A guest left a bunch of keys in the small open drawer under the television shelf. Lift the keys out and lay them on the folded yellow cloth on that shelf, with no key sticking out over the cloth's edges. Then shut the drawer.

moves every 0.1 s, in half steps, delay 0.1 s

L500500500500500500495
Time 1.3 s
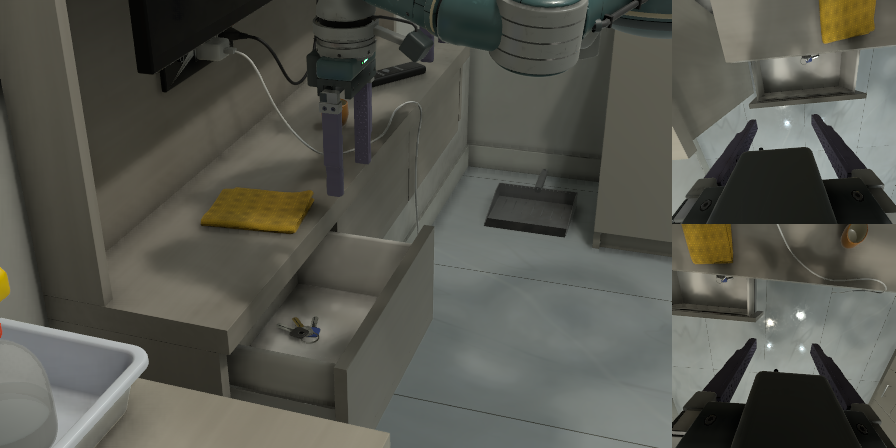C528 R534609581500600500536500593080e562556628 L502620501500600500536500593080e545567466

L498508504499504502500
L498522510499510506486
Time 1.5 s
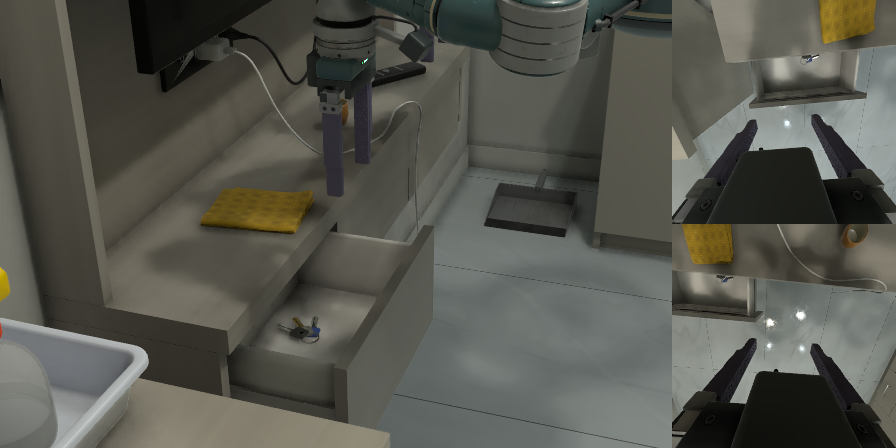C528 R534609581500600500536500593080e562556628 L502620501500600500536500593080e545567466

L495540520498520510500
L492556527495528515487
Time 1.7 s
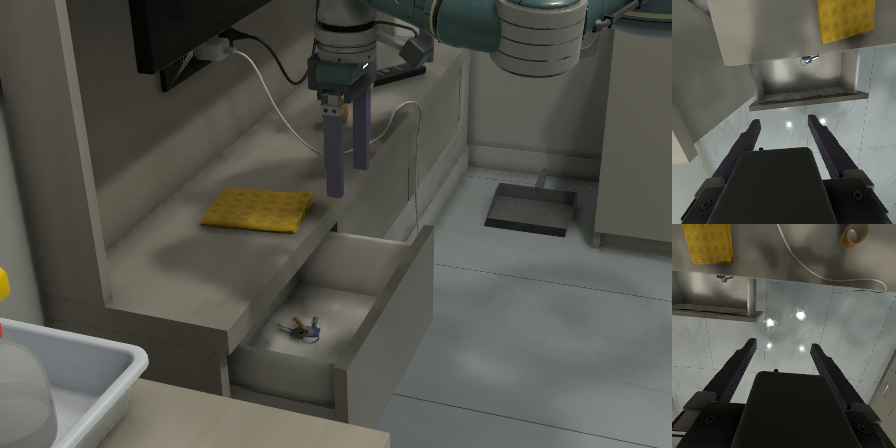C528 R534609581500600500536500593080e562556628 L502623502498600500540501592066e545568466

L489566532496534518500
L488570534495536520490
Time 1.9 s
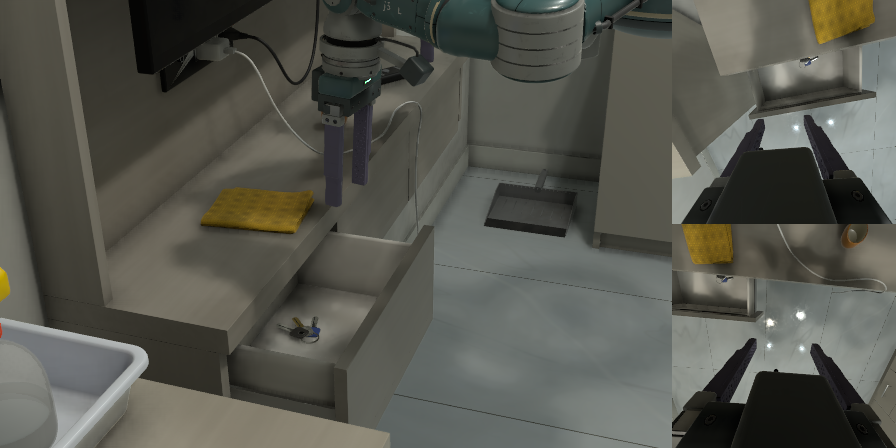C528 R534609581500600500536500593080e562556628 L501628504493600498548505588057e545569466

L490570535496536518500
L489570537495538520490
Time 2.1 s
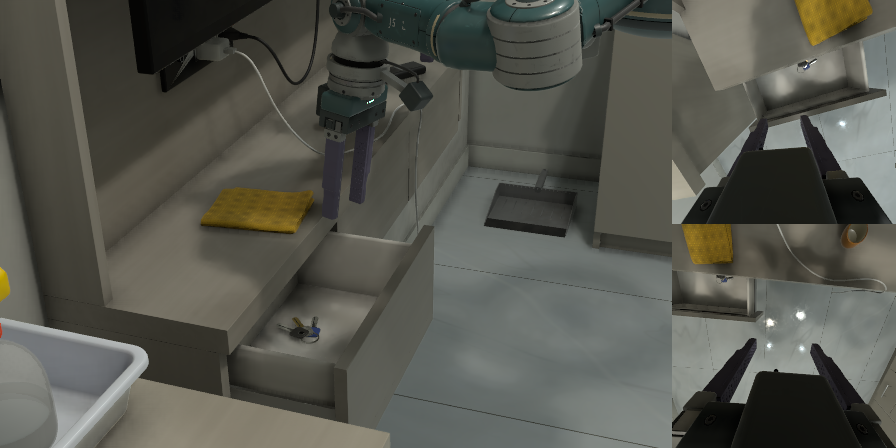C528 R534609581500600500536500593080e562556628 L500635507487599498558509581047e545571467

L489570537497538521500
L489570537497536521490
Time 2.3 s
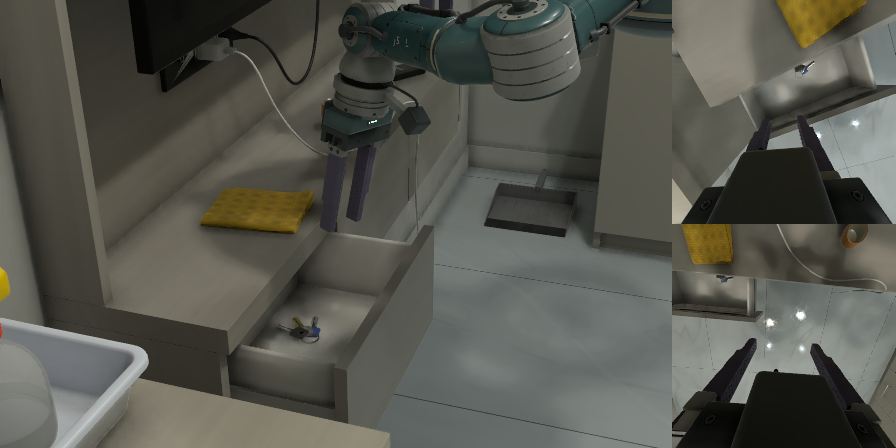C528 R534609581500600500536500593080e562556628 L499641511481598499566514573038e544574468

L489570537495536520500
L489568537495536520490
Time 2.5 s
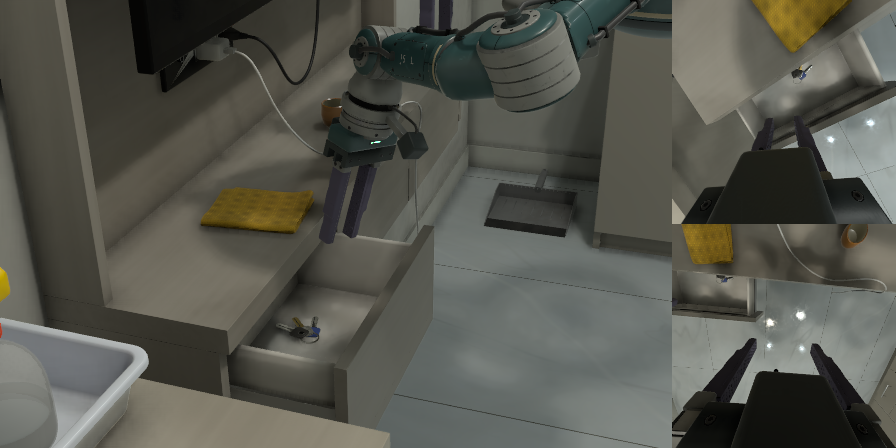C528 R534609581500600500536500593080e562556628 L498648514474597500573519565029e544577469

L489568537495536520500
L488568534496536518491
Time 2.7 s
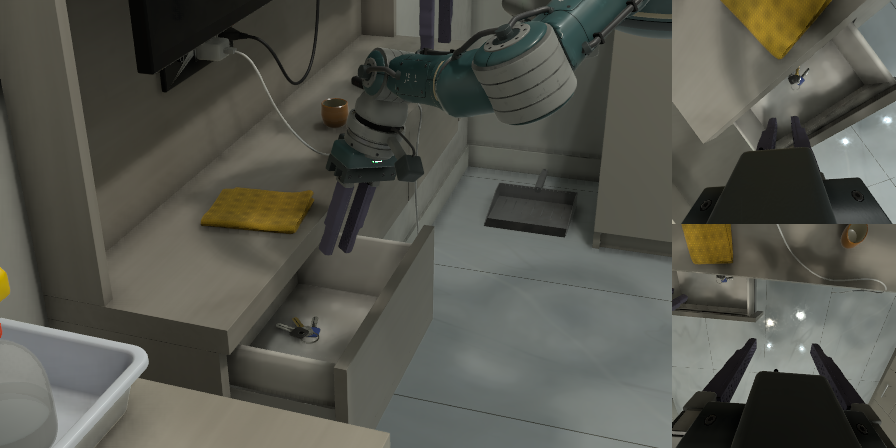C528 R534609581500600500536500593080e562556628 L497654518468595502579525555019e544581471

L487570536496536518500
L486570535495536520496
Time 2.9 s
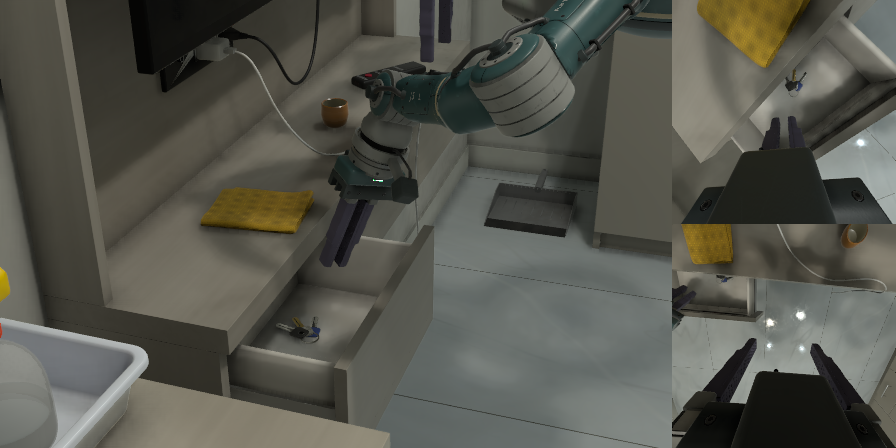C528 R534609581500600500536500593080e562556628 L496661521463593504584531546011e544584473

L483572536495536520500
L479572534495536520495
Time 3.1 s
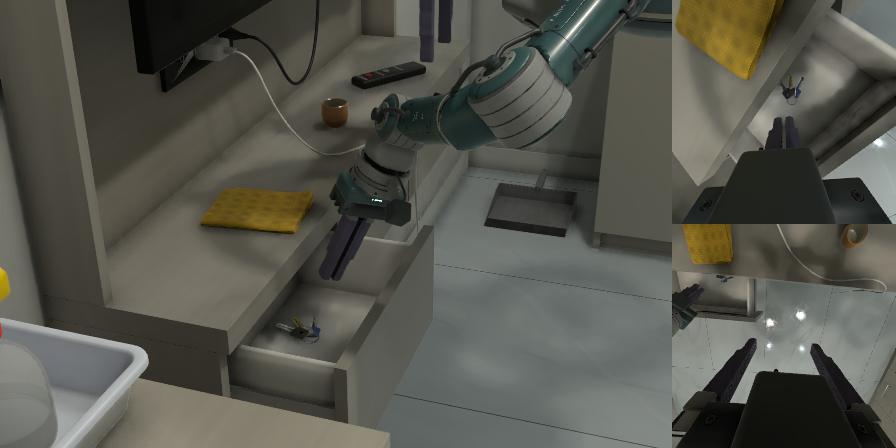C528 R534609581500600500536500593080e562556628 L494668524458590508586537535005e544588475

L473572534495536520500
L469574532497536521500
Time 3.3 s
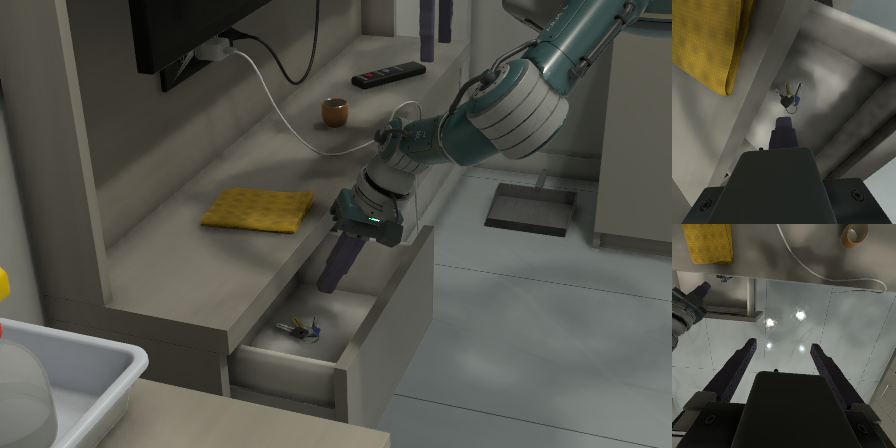C528 R534609581500600500536500593080e562556628 L492675528454588511587543524000e544593479

L470564526497530516500
L472552518497524512500
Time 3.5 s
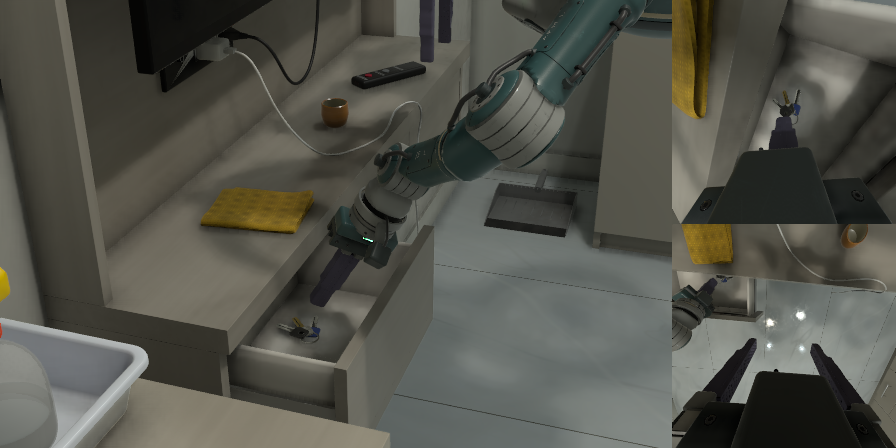C528 R534609581500600500536500593080e562556628 L489681531450585516586548514000e544597483

L477534511498516508500
L484520506499510506500
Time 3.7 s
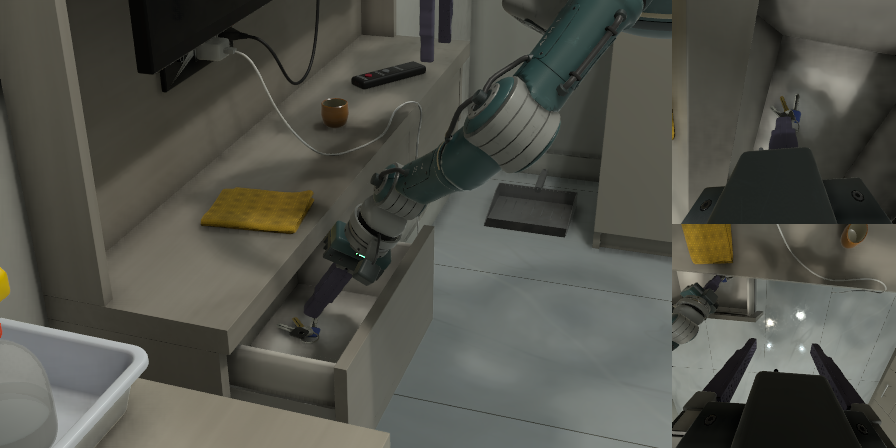C528 R534609581500600500536500593080e562556628 L487686532448584519586551507000e544600487

L492510503
hold
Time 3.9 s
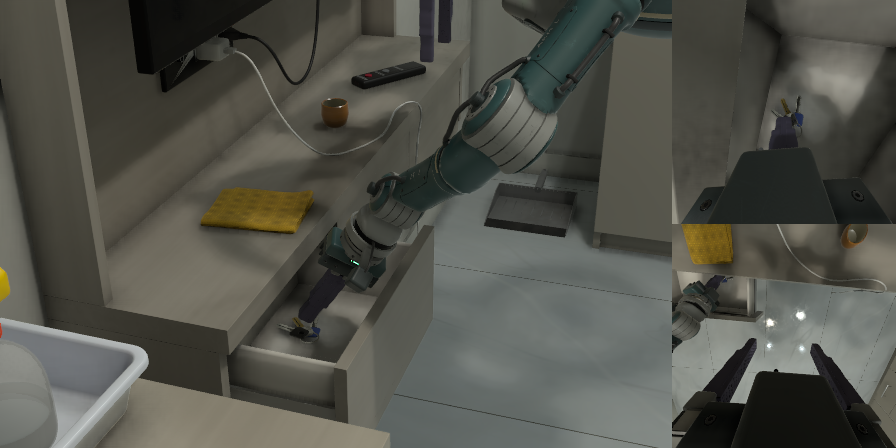C528 R534609581500600500536500593080e562556628 L486688533447583520585553504000e544601489

hold
L500500500
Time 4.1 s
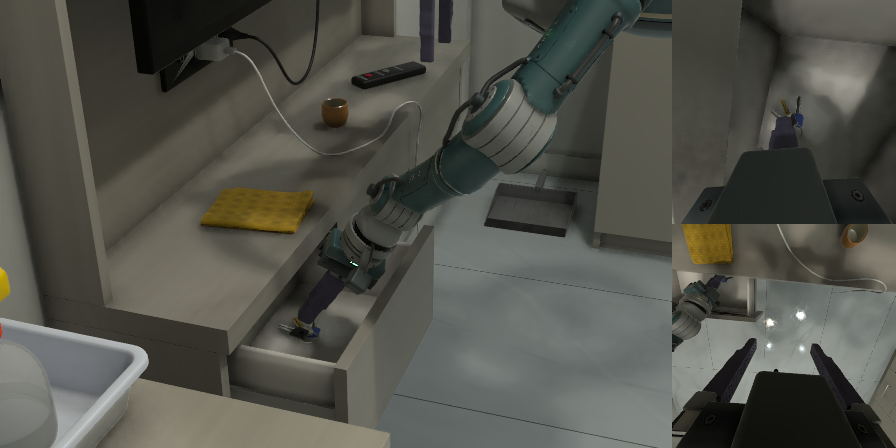C528 R534609581500600500536500593080e562556628 L485688533447583520585553504000e544602489

hold
L500502500
L497504501
L495506502
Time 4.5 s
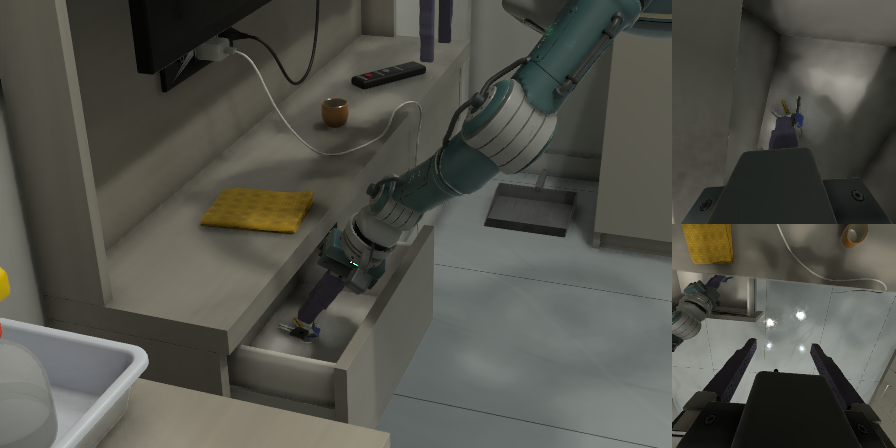C528 R534609581500600500536500593080e562556628 L485688533447583520585553504000e544602490

L494508504
L495508502
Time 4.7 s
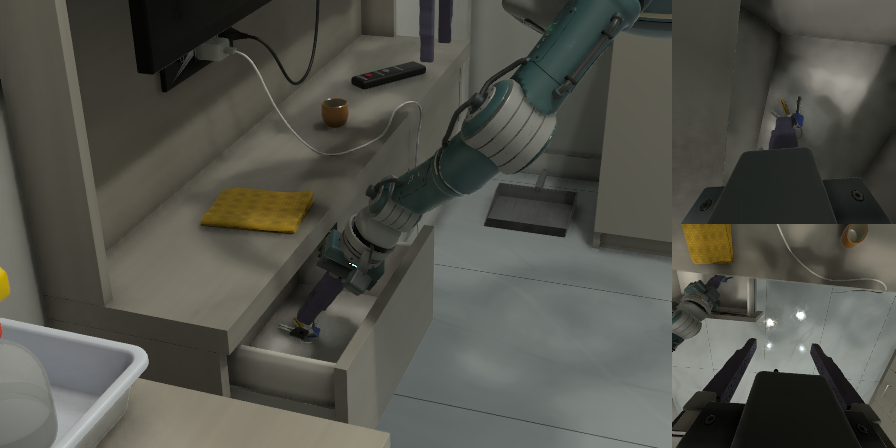C528 R534609581500600500536500593080e562556628 L485689533447583520585553504000e544602490

L494510504
L493508501
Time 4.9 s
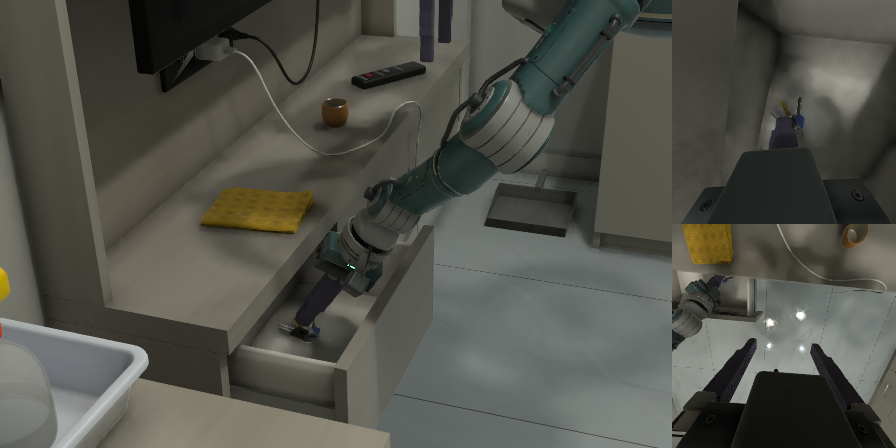C528 R534609581500600500536500593080e562556628 L484690533447583520585553504000e544602491

L495510502
L499510502
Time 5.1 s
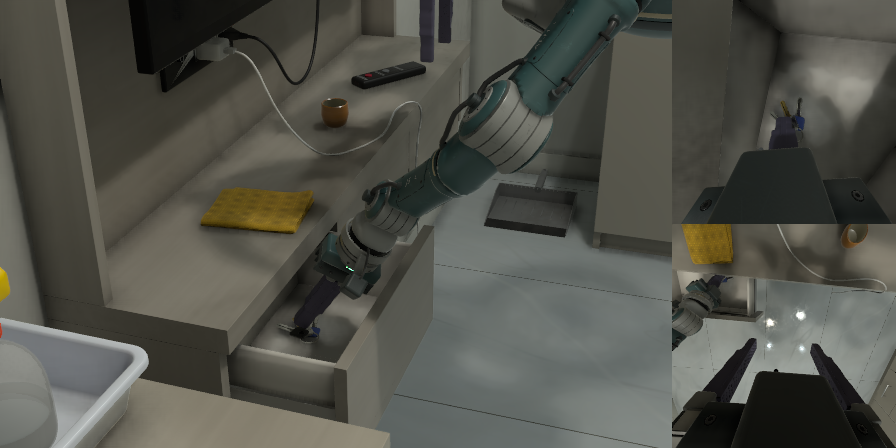C528 R534609581500600500536500593080e562556628 L484690534447583520585553504000e544603493

L500500500
hold
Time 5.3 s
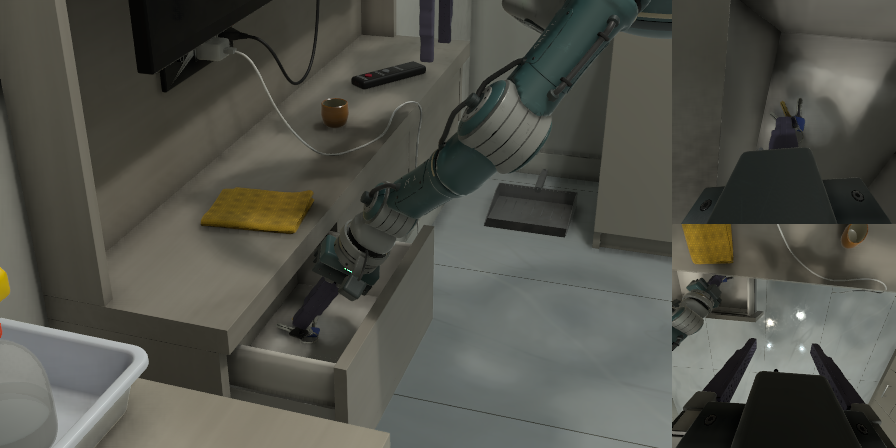C528 R534609581500600500536500593080e562556628 L483691534447582520585553504000e544603493

hold
hold
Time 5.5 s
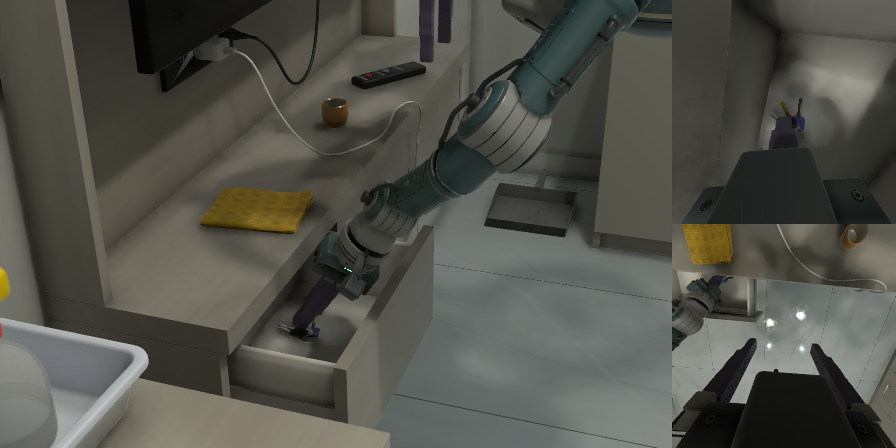C528 R534610581500600500536500593080e562556628 L483691534447583520585553504000e544603493

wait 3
L505502498498500495500
L511504496495500491500
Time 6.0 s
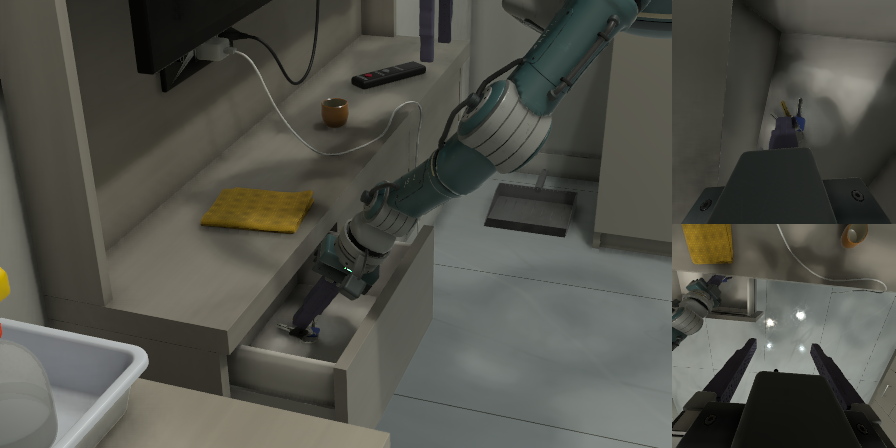C528 R534609581500600500536500593080e562556628 L483691534447583520585553504000e544603493

L519506493492500483500
L527506490492500479500
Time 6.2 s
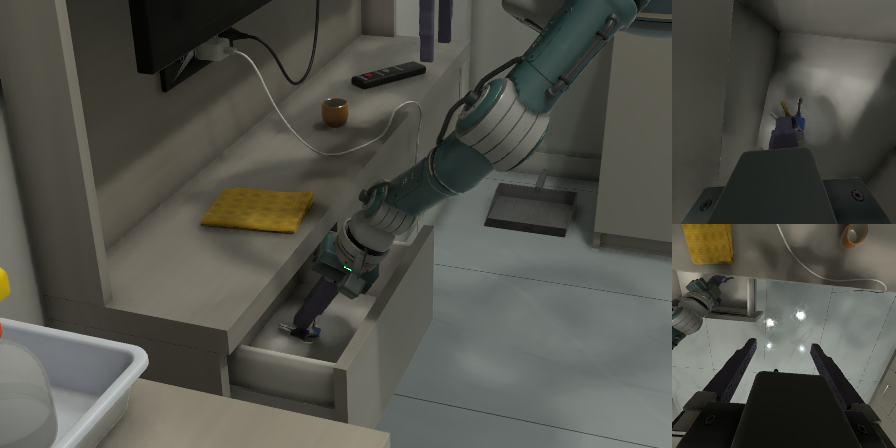C528 R534609581500600500536500593080e562556628 L484691533449584519586551504000e543602493

L530508488490500473500
L533508487489500473500
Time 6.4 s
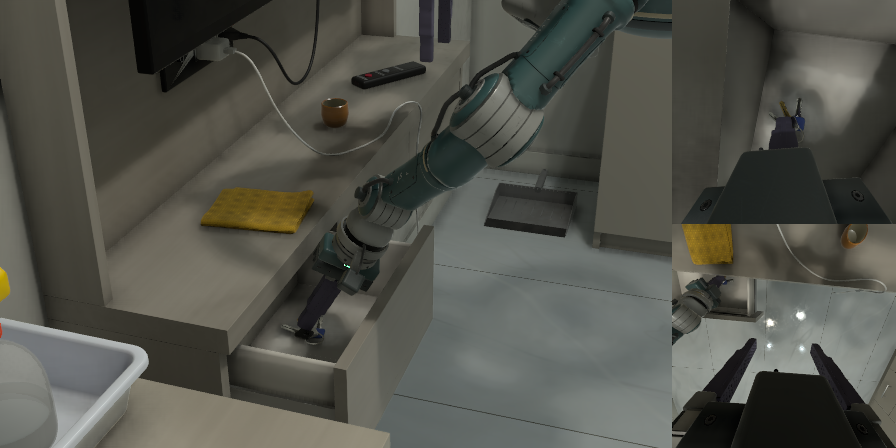C528 R534609581500600500536500593080e562556628 L486691533455587517589546503000e541601493

L530508488490500475500
L527506489491500478500
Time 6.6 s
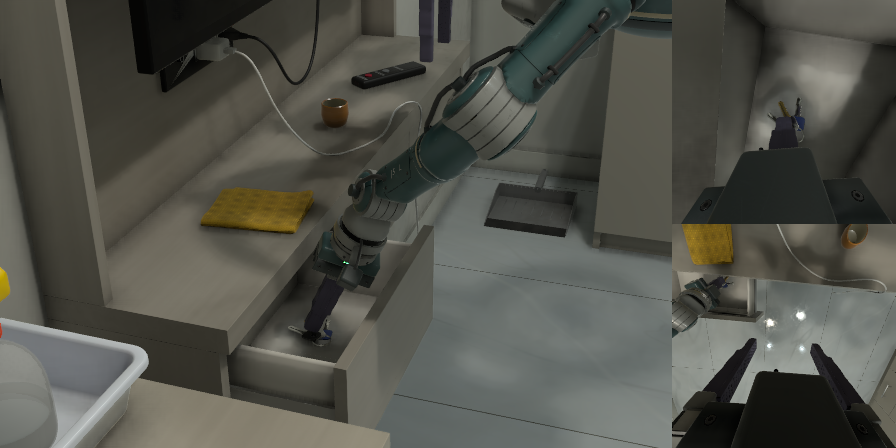C528 R534609581500600500536500593080e562556628 L488691532462591514592538501000e539599493

L528506487491500476500
L531506486490500473500
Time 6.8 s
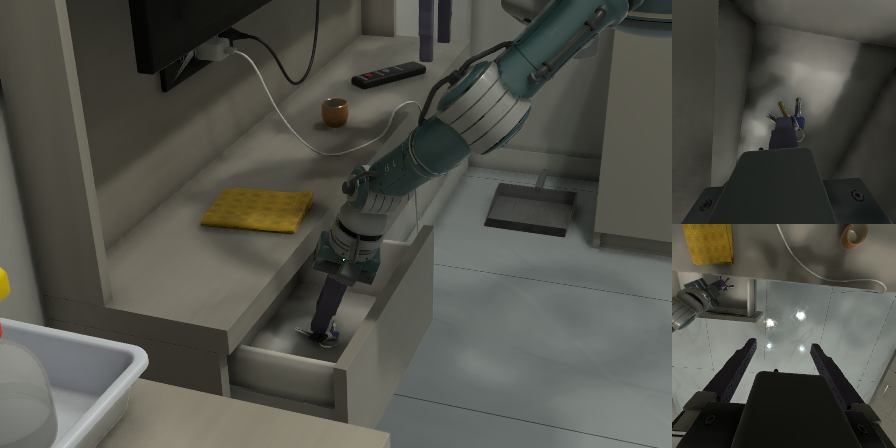C528 R534609581500600500536500593080e562556628 L491692531468594512595532500000e538598494

L536506484489500471500
L536508484488500470500
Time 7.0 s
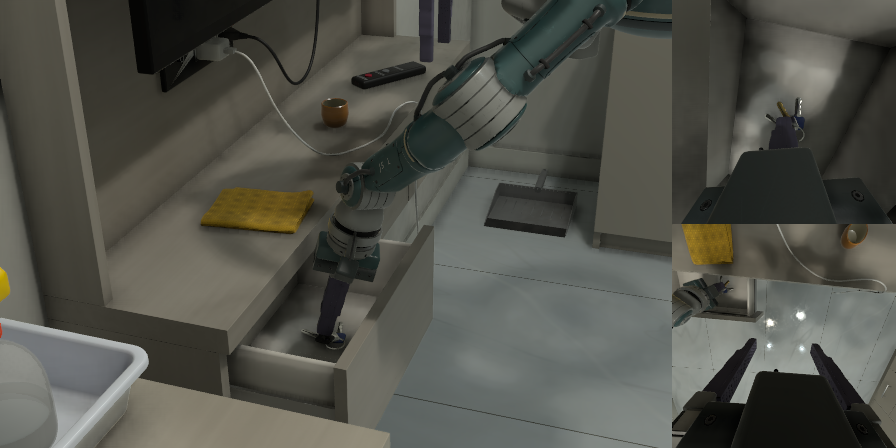C528 R534609581500600500536500593080e562556628 L493692530476597509597524500000e537597495

L535506486488500470500
L530506488490500473500
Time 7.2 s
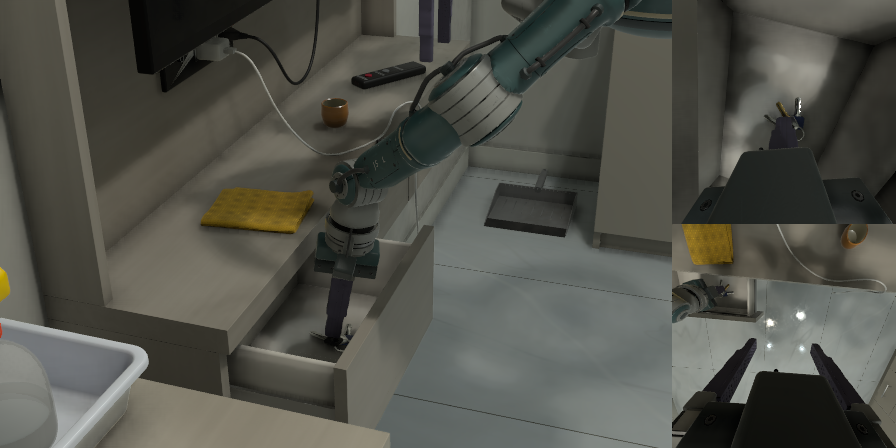C528 R534609581500600500536500593080e562556628 L496692528485599505599515499000e536596497

L525504490493500481500
L517502492495500487500
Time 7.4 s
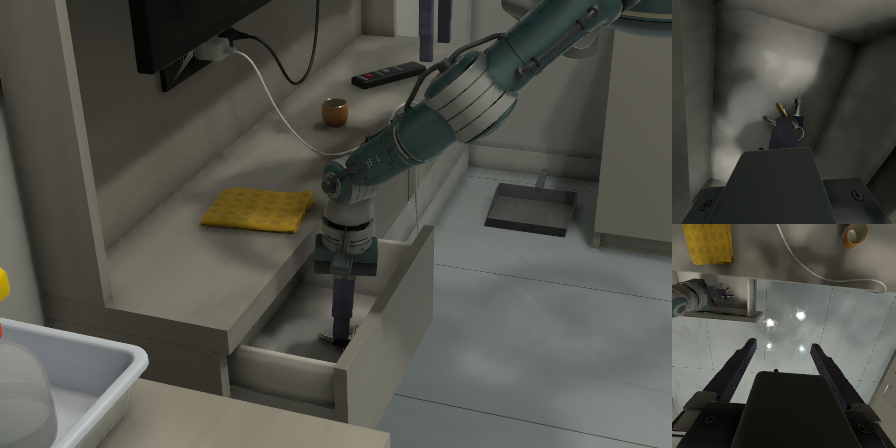C528 R534609581500600500536500593080e562556628 L498692527494600502600506498000e535597499

L511502496
hold
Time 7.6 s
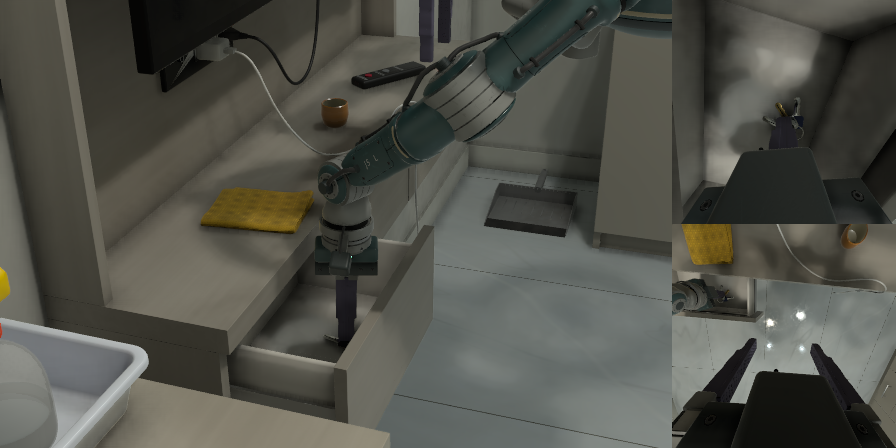C528 R534609581500600500536500593080e562556628 L500692526498600500600502498000e535597500

hold
L502488501500492500500
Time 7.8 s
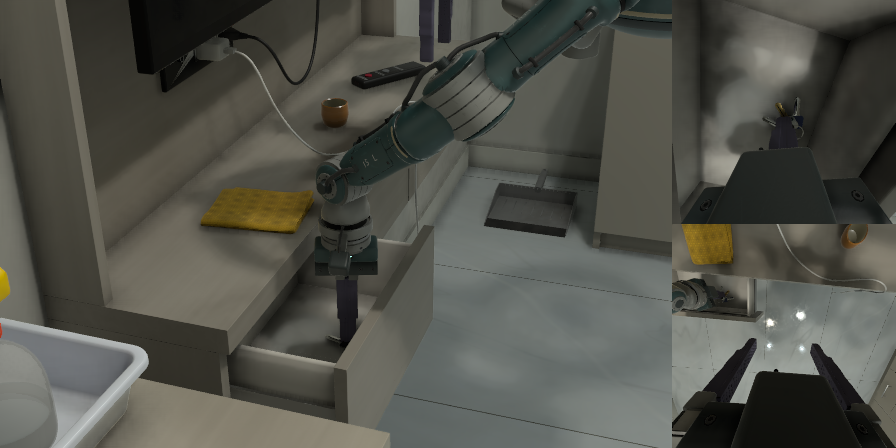C528 R534609581500600500536500593080e562556628 L500692526500600500600500498000e535597501

L502476501500486500500
L499468502499474502500
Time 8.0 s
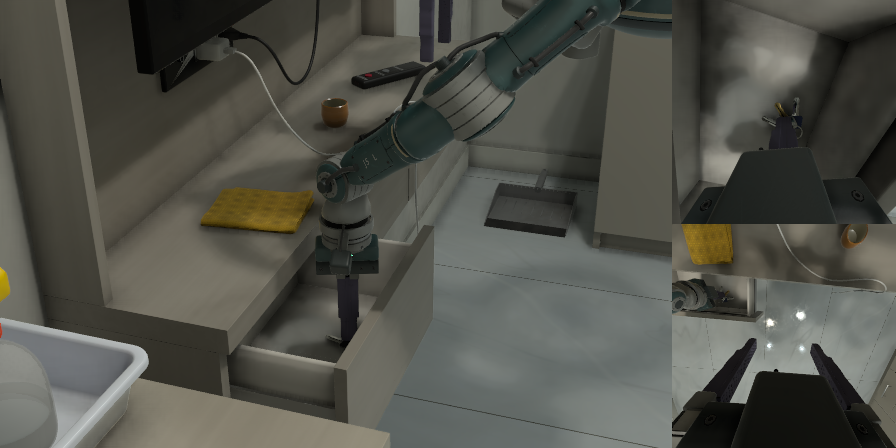C528 R534609581500600500536500593080e562556628 L501691526500600500600500501000e535597500

L498470504499464502540
L499472506499458502540
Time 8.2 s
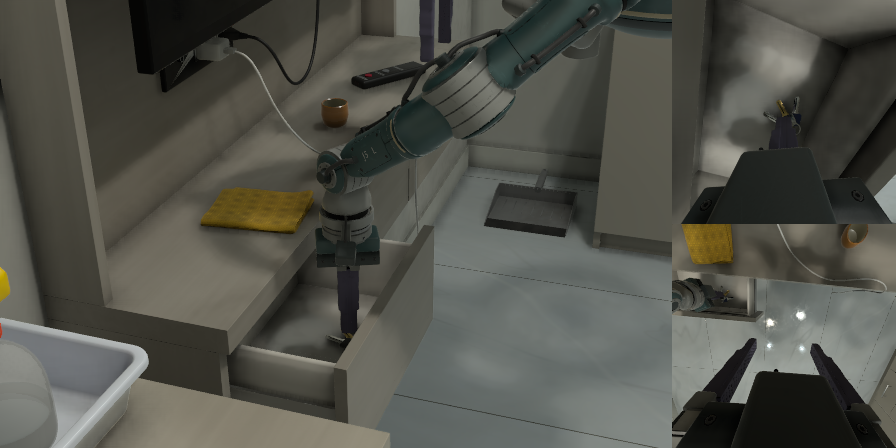C528 R534609581500600500536500593080e562556628 L501688526499600500600501509000e534595498

L500474504499458502540
L499480502499464502540
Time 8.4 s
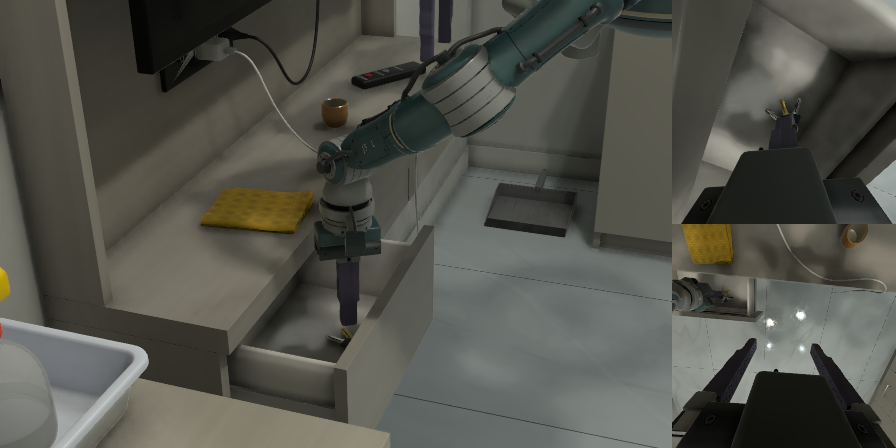C528 R534609581500600500536500593080e562556628 L501686527499600499597501523000e534594496

L499484502502472501540
L499490502500482500540
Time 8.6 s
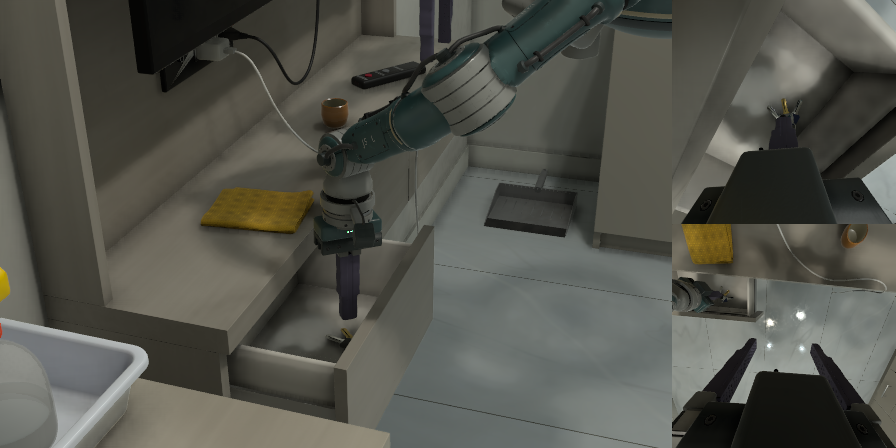C528 R534609581500600500536500593080e562556628 L501684527498600499594502534000e534593495

L502494501500490500540
L502498501500496500540
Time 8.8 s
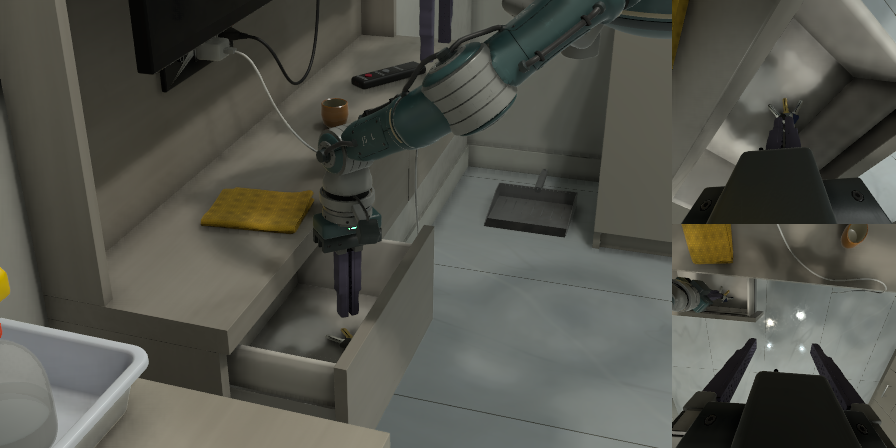C528 R534609581500600500536500593080e562556628 L501683527498600499592502539008e534593494

L500500500500498500540
L500500500500500500540
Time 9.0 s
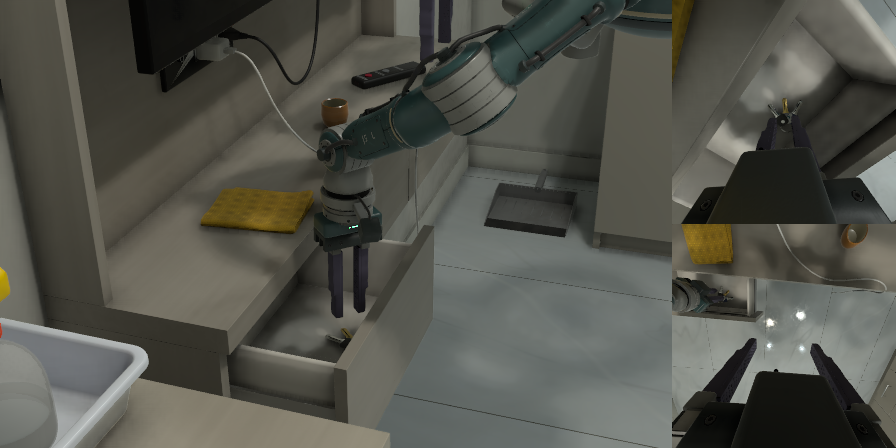C528 R534609581500600500536500593080e562556628 L501683527498600499591502540026e534592494

L500500500500500500534
L500500500
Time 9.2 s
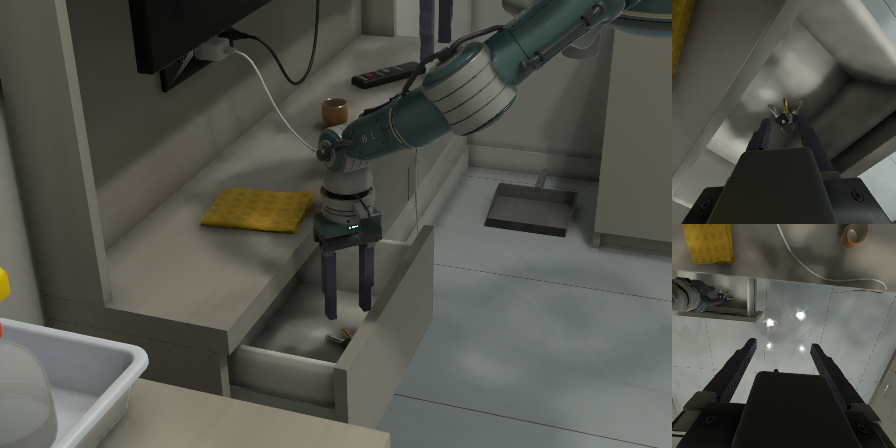C528 R534609581500600500536500593080e562556628 L501683527498600499591502540044e534592494

hold
hold
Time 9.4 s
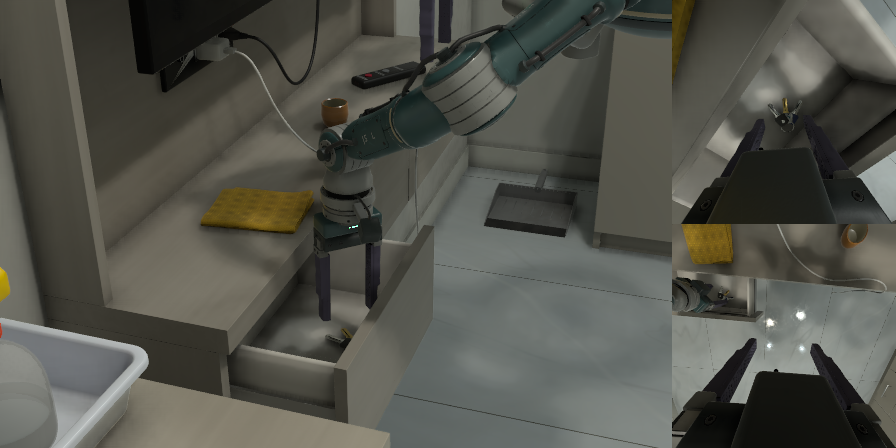C528 R534609581500600500536500593080e562556628 L501683527498600499591502540062e534592494

L498518490500500500487
L498536481500500500486
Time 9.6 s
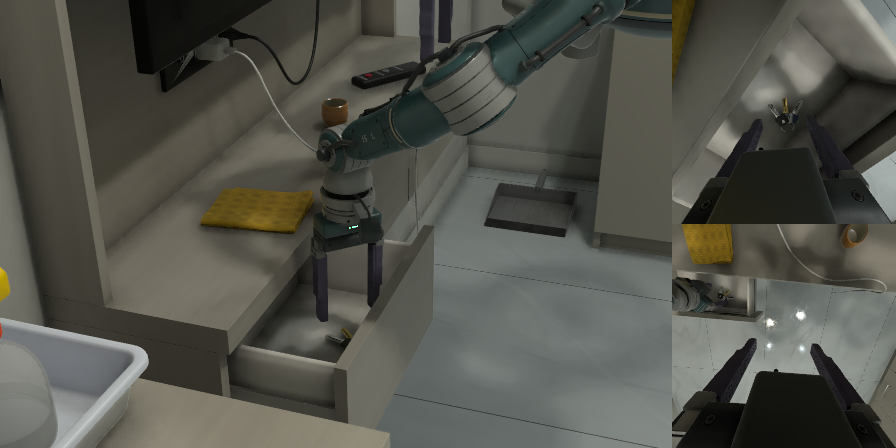C528 R534609581500600500536500593080e562556628 L501683527498600499591502540064e534592494

L498548481
L498544490
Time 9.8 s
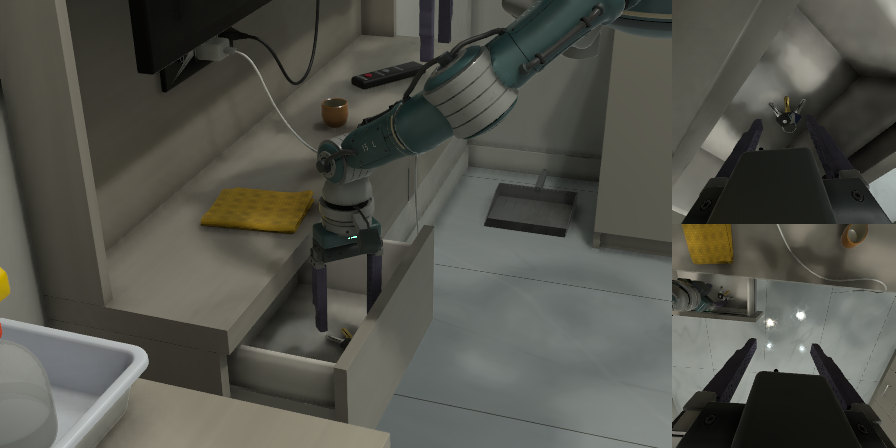C528 R534609581500600500536500593080e562556628 L500687525498600499591502540064e535594495

L499530497
hold
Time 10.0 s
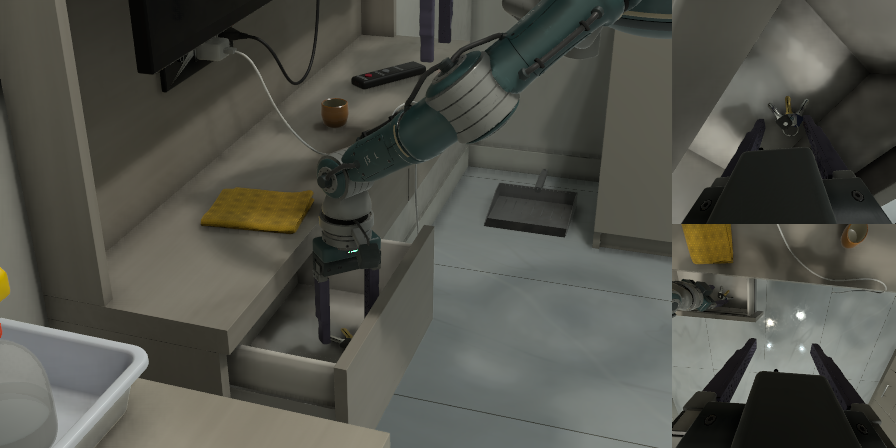C528 R534609581500600500536500593080e562556628 L500691524499600499591502541052e535596497

hold
hold
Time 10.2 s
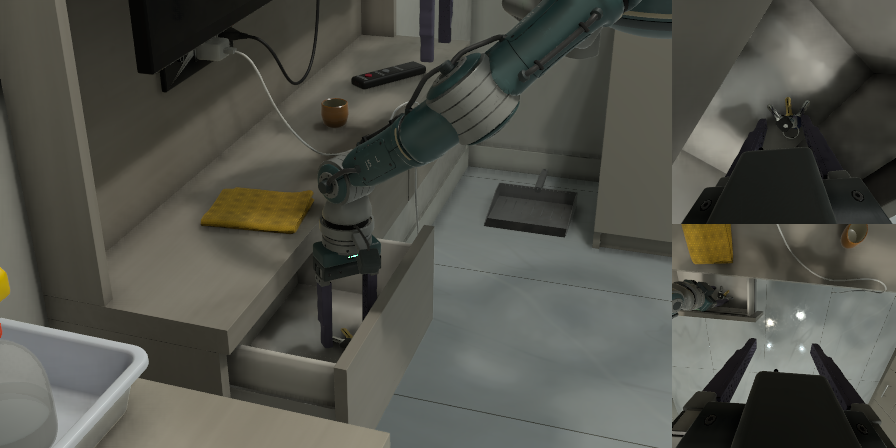C528 R534609581500600500536500593080e562556628 L500692524498600499591502540050e536597498

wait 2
L500502500
L500506500
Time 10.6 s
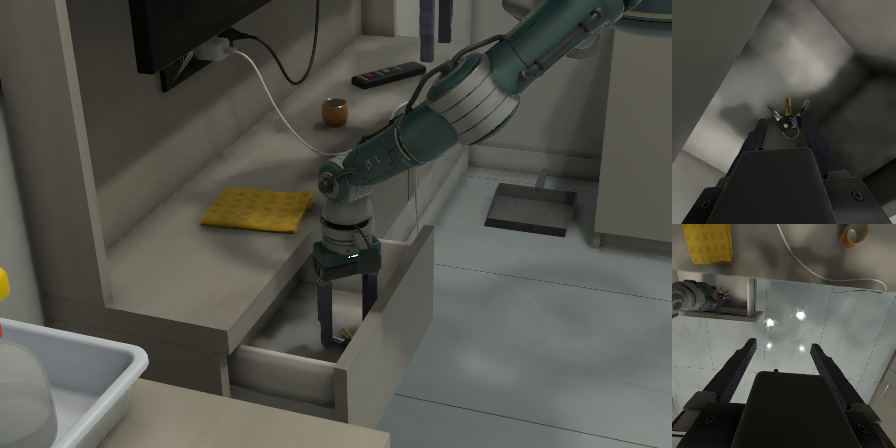C528 R534609581500600500536500593080e562556628 L500692524498600499591502540050e536597498

L500512500
L500514500502500501500
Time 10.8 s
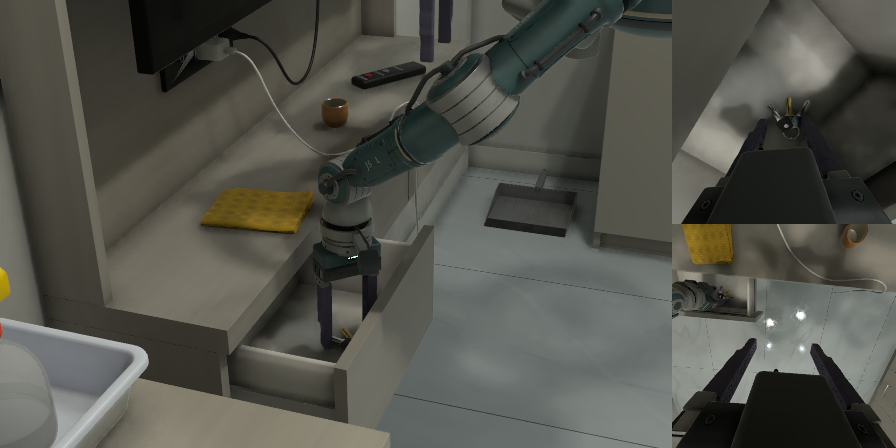C528 R534609581500600500536500593080e562556628 L500692524498600499591502540050e536597499

L499514502
L500500500500500500500
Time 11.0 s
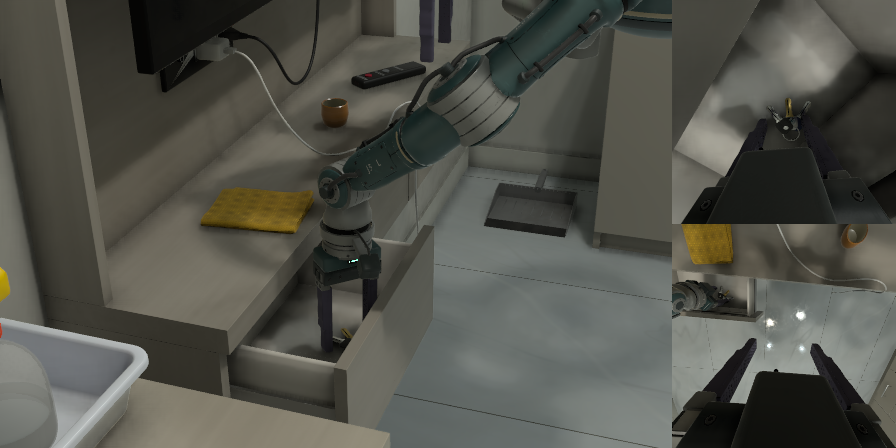C528 R534609581500600500536500593080e562556628 L500693524498600499591502540050e536598500

hold
hold
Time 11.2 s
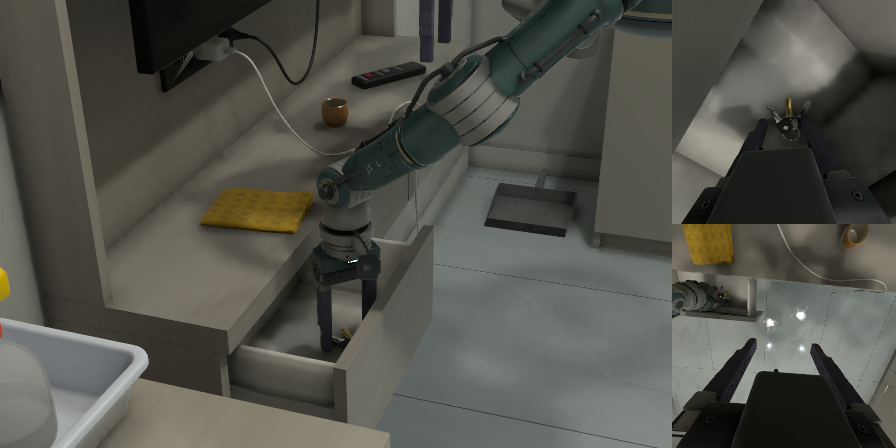C528 R534610581500600500536500593080e562556628 L500693524499600500591501540050e536598500

hold
hold
hold
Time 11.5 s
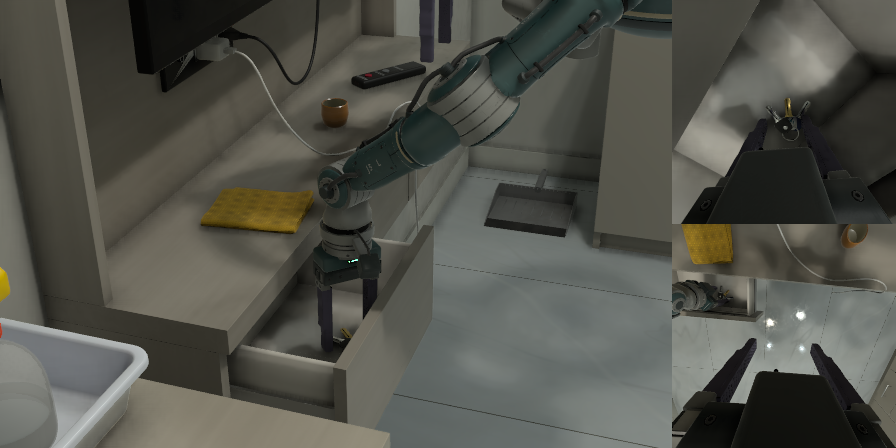C528 R534609581500600500536500593080e562556628 L500693524498600499591502540050e536598500

L498500499500500500460
L498502499500500500460
L500502500500500500460
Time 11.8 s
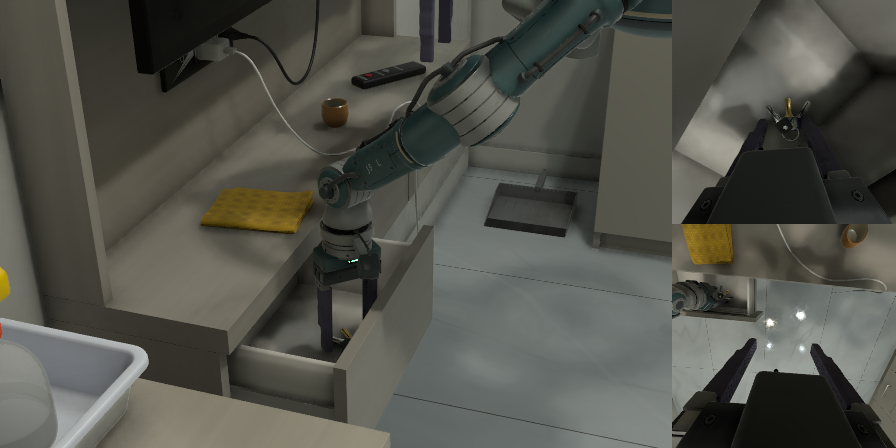C528 R534609581500600500536500593080e562556628 L500693524499600499591502540050e536598500

hold
hold
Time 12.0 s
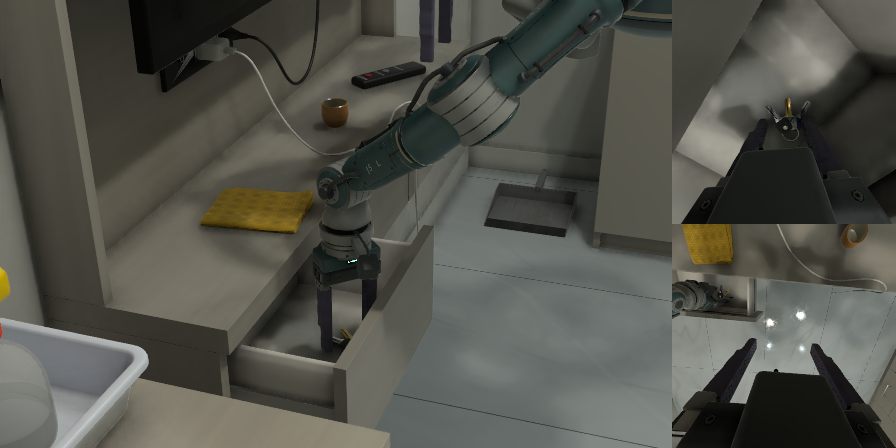C528 R534609581500600500536500593080e562556628 L500693524499600499591501540045e536598500

L500502500499500502460
L500504500500500500490
